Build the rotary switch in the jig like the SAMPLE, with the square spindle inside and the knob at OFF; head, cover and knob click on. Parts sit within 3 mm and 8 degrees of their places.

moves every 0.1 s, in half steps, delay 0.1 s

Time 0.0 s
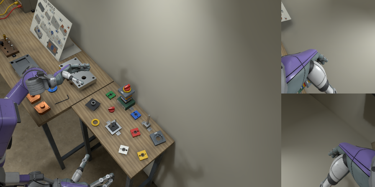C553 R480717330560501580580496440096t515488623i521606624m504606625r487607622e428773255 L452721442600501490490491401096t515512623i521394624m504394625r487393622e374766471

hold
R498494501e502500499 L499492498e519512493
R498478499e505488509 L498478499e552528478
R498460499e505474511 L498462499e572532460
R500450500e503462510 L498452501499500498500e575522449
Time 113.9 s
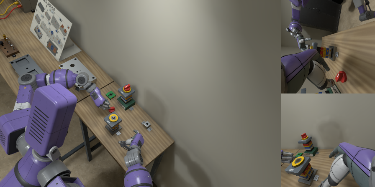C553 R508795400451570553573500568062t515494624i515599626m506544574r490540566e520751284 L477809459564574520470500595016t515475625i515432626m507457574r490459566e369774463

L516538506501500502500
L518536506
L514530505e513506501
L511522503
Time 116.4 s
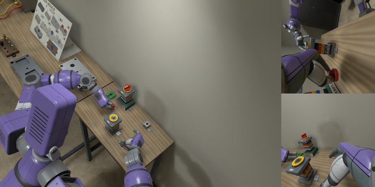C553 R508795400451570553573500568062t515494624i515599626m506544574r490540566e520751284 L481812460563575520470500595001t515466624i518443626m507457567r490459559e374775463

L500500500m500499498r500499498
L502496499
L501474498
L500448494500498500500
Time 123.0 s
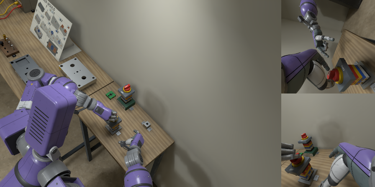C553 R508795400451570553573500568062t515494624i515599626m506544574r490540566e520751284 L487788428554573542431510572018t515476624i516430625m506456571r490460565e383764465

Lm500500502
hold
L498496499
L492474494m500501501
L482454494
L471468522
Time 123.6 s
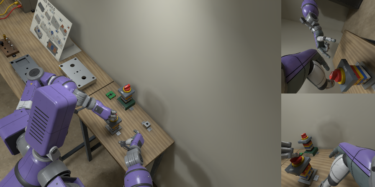C553 R508795400451570553573500568062t515494624i515599626m506544574r490540566e520751284 L485784427554573542431510572018t515476624i516430625m506456574r490460565e383763465

L466494559t500503500i499497500e432490493
L467522585t500509500i499492500
L471540593t500514500i499487500
L475552592t501517500i500484500
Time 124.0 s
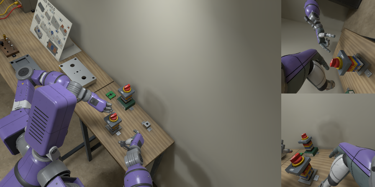C553 R508795400451570553573500568062t515494624i515599626m506544574r490540566e520751284 L478785440554573542431510572025t514481625i515425625m506457574r490460565e371761464

L477550585
L483540569
L488528549
L494514524t500501500i500499500
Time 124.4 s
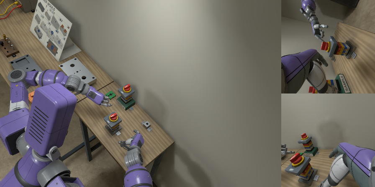C553 R508795400451570553573500568062t515494624i515599626m506544574r490540566e520751284 L474794457554573542431510572046t515495625i515411625m506457574r490460565e360765461

hold
L500500500
hold
hold
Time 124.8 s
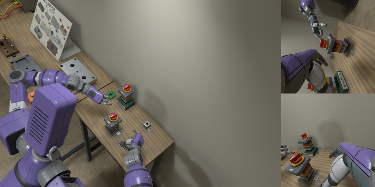C553 R508795400451570553573500568062t515494624i515599626m506544574r490540566e520751284 L473795459554573542431510572047t515496625i515411626m506457574r490460566e359765461

hold
hold
hold
hold
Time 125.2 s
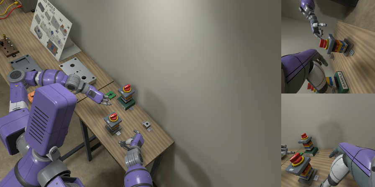C553 R508795400451570553573500568062t515494624i515599626m506544574r490540566e520751284 L473795459554573542431510572047t515496625i515411626m506457574r490460565e359765461

hold
hold
hold
hold
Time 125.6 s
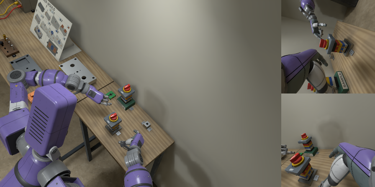C553 R508795400451570553573500568062t515494624i515599626m506544574r490540566e520751284 L473795459554573542431510572047t515496625i515411626m506457574r490460565e359765461

done
